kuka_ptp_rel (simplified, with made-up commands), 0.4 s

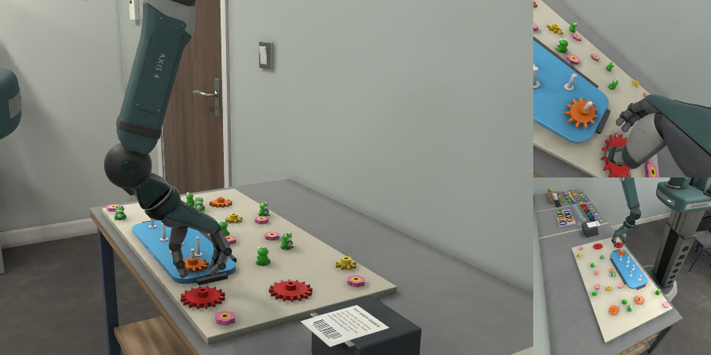R joints 0 68 131 -56 1, 425 16 59, 0 1 -100, 100 -1 0, 39, tips 15 20 124, 24 75 125, 6 73 125. Torso joints 857. Base. Camera 212 -945 503, 32 91 -27, 94 -34 0

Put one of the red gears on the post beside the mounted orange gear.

PTP_REL {A1 4.57, A2 0.26, A3 -0.01, A4 -0.05, A5 -0.70}
GRIP(38.9)
